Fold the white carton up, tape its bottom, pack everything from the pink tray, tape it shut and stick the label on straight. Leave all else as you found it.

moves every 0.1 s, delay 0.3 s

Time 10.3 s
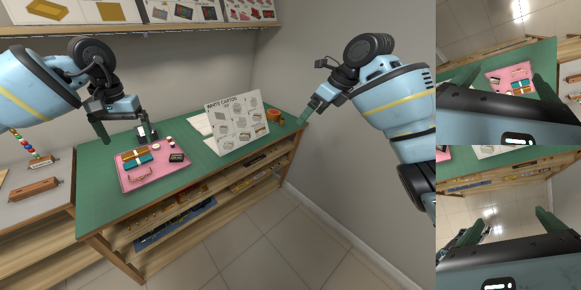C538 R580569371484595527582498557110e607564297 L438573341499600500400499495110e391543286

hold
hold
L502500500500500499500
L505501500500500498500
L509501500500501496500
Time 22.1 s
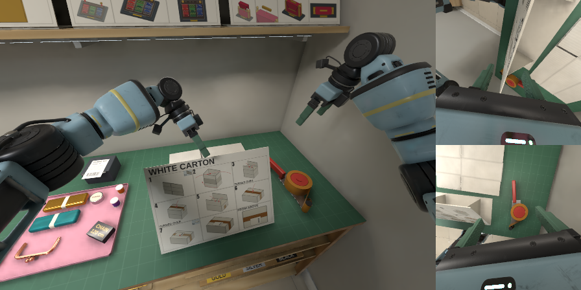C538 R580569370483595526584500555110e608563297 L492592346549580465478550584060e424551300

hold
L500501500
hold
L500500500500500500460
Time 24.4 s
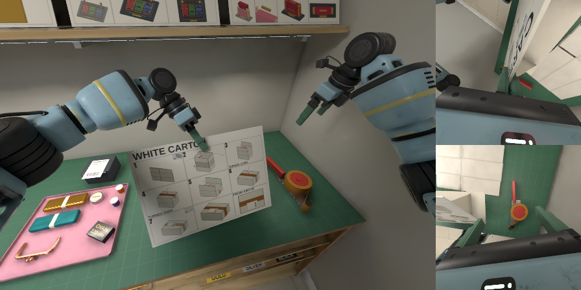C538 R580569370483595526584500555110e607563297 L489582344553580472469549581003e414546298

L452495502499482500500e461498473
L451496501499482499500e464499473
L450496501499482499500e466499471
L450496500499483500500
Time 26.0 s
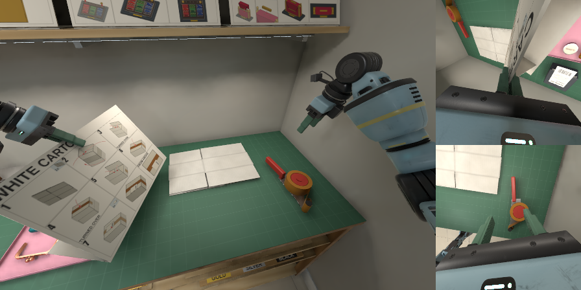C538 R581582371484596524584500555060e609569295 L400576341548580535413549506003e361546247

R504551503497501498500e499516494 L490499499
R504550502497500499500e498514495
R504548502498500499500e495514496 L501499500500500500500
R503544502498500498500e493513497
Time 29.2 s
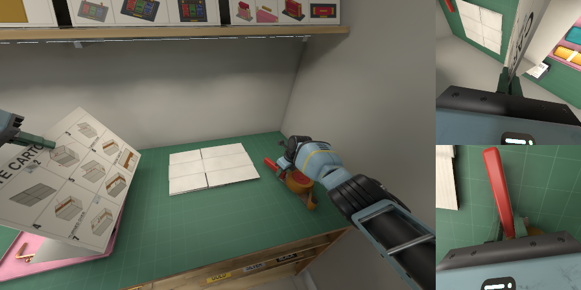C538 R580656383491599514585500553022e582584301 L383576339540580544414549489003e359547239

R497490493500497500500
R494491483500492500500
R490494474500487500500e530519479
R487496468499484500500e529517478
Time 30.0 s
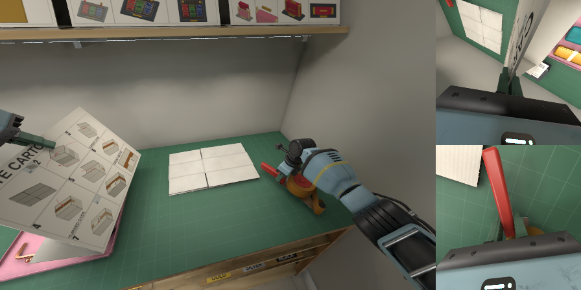C538 R574652371487598513571500570022e596593290 L383576339540580544414549489003e359547239

R488499466499481500500e516505485
R489498468499481500500e515502486
R490499469499481499500e513501488
R492499470499481499500
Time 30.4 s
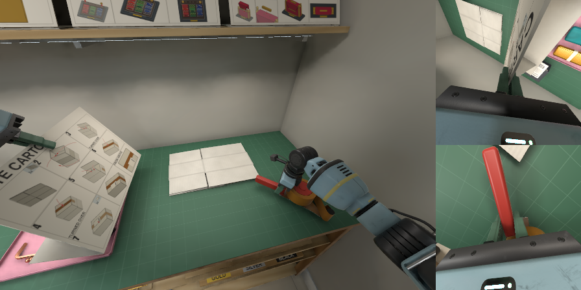C538 R568652356484598509548500588022e606598281 L383576339540580544414549489003e359547239

R493499472500481500500
R494499474500481500500
R495499475500481499500
R496499478500481499500
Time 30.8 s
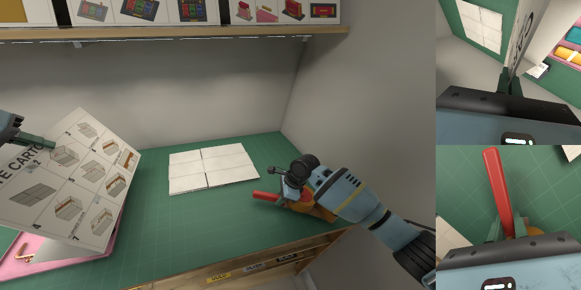C538 R564652342482598504520500598022e612599275 L383576339540580544414549489003e359547239

R497499480500482499500
R499499482500482499500
R501499484500481499500
R502499487500481499500
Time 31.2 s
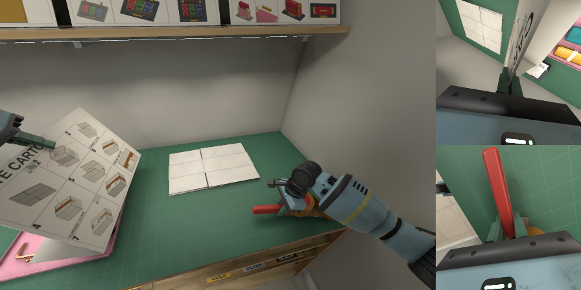C538 R562652332482598499491500600022e617599270 L383576339540580544414549489003e359547239

R502498489500482499500
R504498492500482499500
R505499495501482499500
R506499498501482499500
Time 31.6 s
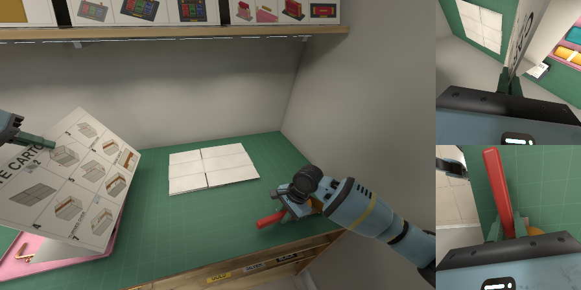C538 R562652325483598493463500593022e619598269 L383576339540580544414549489003e359547239

R507498500501481499500
R508498502501481499500
R509499505501482499500
R510499508501482499500
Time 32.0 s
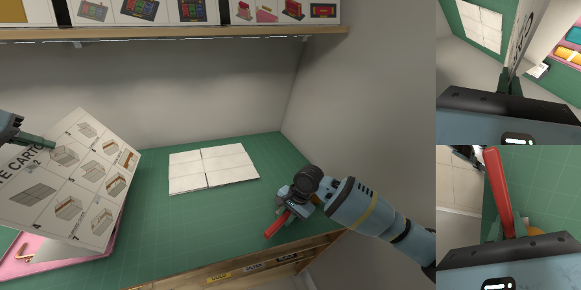C538 R564652323486598489438500578022e620596269 L383576339540580544414549489003e359547239

R511498511501482499500e499492509
R512498513501482499500e498492510
R512499514501482500500e496494509
R512499517501481500500e494495510
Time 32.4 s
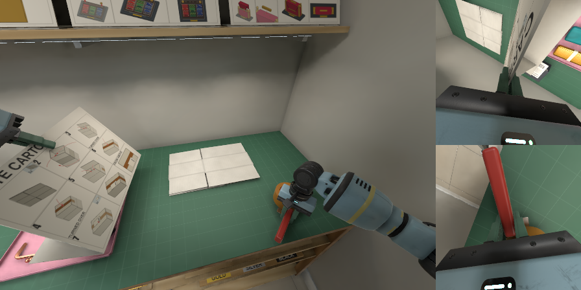C538 R568652326490598486418500557022e620594272 L383576339540580544414549489003e359547239

R513498520501481499500e493494512
R514499522501482499500e492494513
R514498524502482500500e491493513
R515498525502481500500e490493514
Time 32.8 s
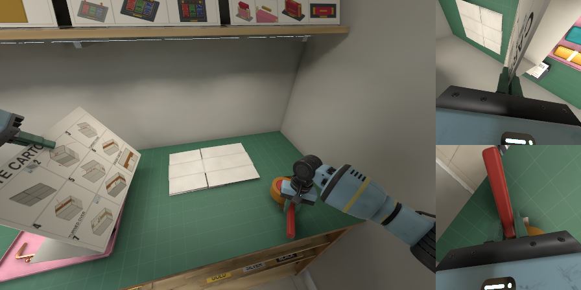C538 R573652332494598483406500535022e618592276 L383576339540580544414549489003e359547239

R515498526502481500500e488494515
R514499527501482500500e485493517
R514498530501482500500e482490519
R515499531502481500500
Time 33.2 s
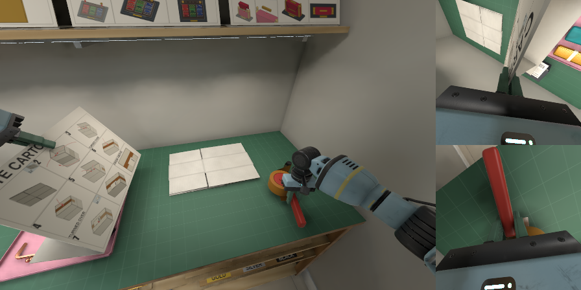C538 R580652343500598482400501502022e613589283 L383576339540580544414549489003e359547239

R514500531502481500500
R510503522502487500500
R504507510502495500500
R501508502
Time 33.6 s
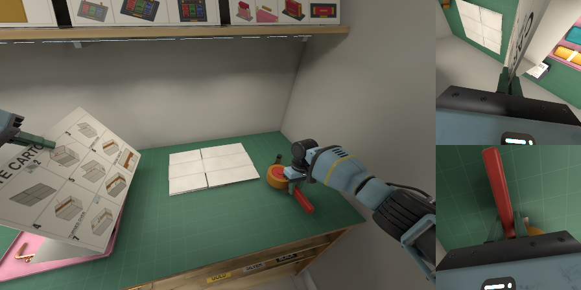C538 R587652356505598483403500474022e604585291 L383576339540580544414549489003e359547239

R500507500500499501528
hold
hold
R500501500
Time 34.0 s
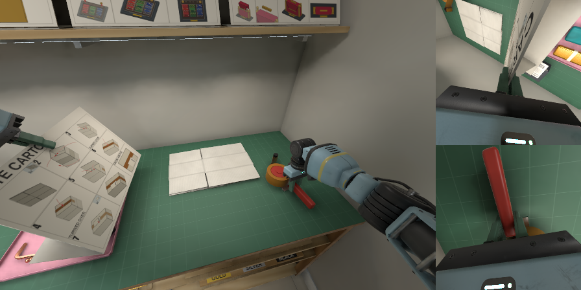C538 R588655360507598484406501466022e598584295 L383576339540580544414549489003e359547239

hold
hold
R500493499
R500483500
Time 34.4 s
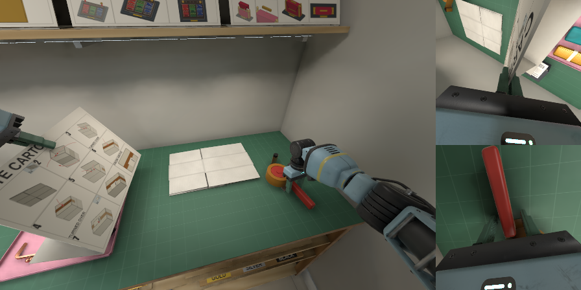C538 R588656360506598483406500465050e597584295 L383576339540580544414549489003e359547239

R500470501
R496461501501500501524
R484462505505498504500
R471469510509497507536
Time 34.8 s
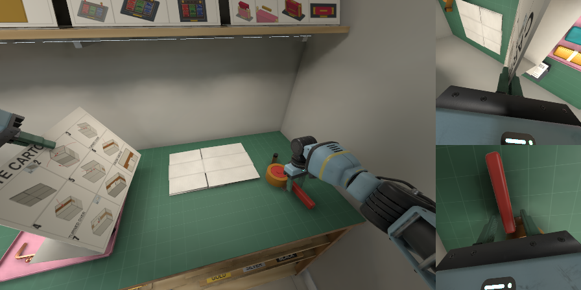C538 R588651360506598484406500465050e599583295 L383576339540580544414549489003e359547239

R461482514512496508500
R457492516513495509513e499502500
R455497516513495509500
R455496516514495509500
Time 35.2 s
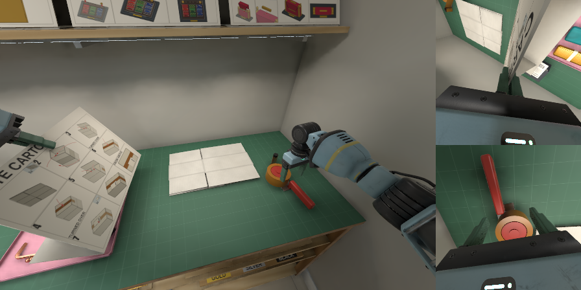C538 R579636364500600494407497462093e604579294 L383576339540580544414549489003e359547239

R455496516515495509500
R455495516515495509500
R455495516515495509500
R455495516515495508500
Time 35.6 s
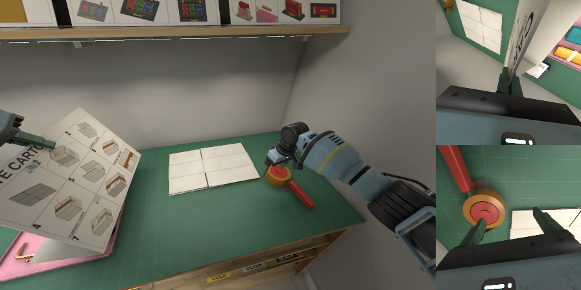C538 R562634370488599511411494455100e602582294 L383576339540580544414549489003e359547239

R456496516515496508500
R456495516516496508500
R458494515515496507500e486507502
R461494513514496506500
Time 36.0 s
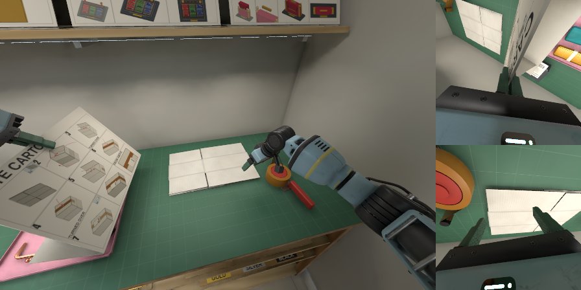C538 R539632378473590534416495446100e597586294 L383576339540580544414549489003e359547239

R471495510511497505500
R482498506507498503500
R492499503
R497500501501500501500
